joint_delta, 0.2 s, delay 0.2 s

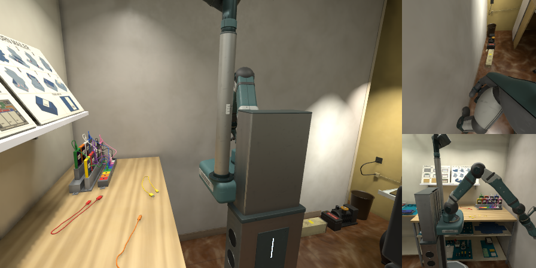R joints 18 30 106 10 96, 659 -166 174, 66 41 -63, 0 -84 -55, 16, tips 17 25 106, 17 68 107, 6 44 74. Torso joints 650. Base. Camera -670 444 501, 93 -29 -20, -29 -96 3

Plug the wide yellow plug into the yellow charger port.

R405505475616535501t500500500i500500500m500500499 B500500500
